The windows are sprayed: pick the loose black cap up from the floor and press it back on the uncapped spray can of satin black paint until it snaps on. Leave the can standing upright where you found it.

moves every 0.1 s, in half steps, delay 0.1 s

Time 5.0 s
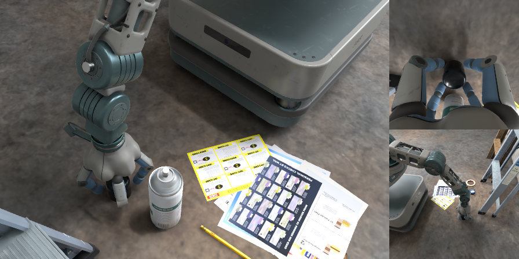C552 R469676347500600500595500531067t500457658i543500657m500543657r457500657e492550379

Ri495500500m500495500r505500500
Ri495500500m500495500r505500500
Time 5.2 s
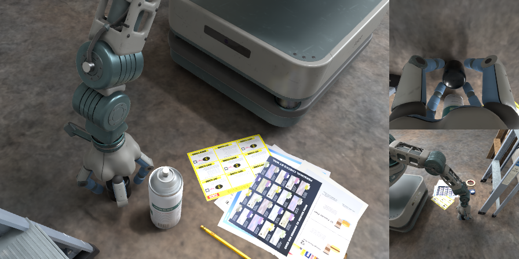C552 R469676347500600500595500531061t500461658i541500657m500541657r459500657e492550379

Rt500505500i495500500m500495500r505500500
Rt500505500i495500500m500495500r505500500
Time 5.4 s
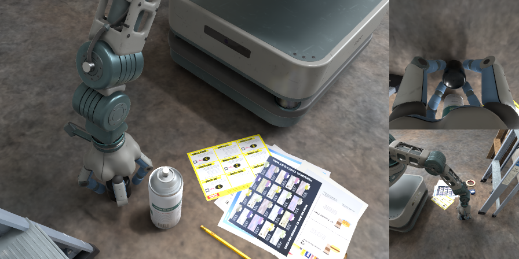C552 R469676347500600500595500531056t500463658i538500657m500538657r462500657e492550379

Rt500505500i495500500m500495500r505500500
Rt500505500i495500500m500495500r505500500
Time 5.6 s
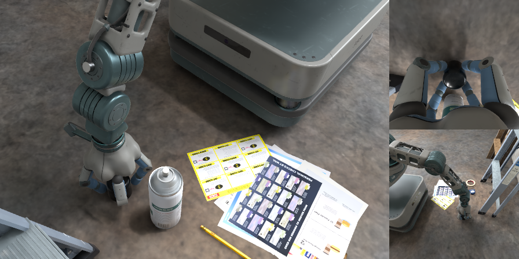C552 R469675347500600500595500531052t500466658i536500657m500536657r464500657e492550379

Rt500500499i499500500m500501500r505500500
Rt500507498i490500497m500490497r509500497
Rt500519492i473500488m500472488r527500488
